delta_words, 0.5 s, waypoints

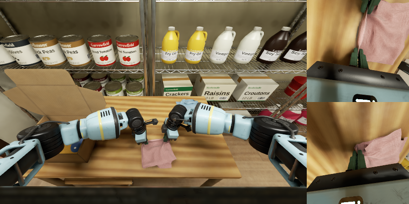R 69 619 338, -21 97 -7, 10 -5 -99, 3. L -42 621 324, 21 98 -3, 9 -5 -99, 4. Base. Head 0 44. Camera 1439, 0 69 72, 100 0 0

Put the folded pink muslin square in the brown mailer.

R right 3 up 27 near 4 tipaway 1 tipright 1 close 3 L left 2 up 26 near 5 tipleft 1 open 2 B500500500 E500500
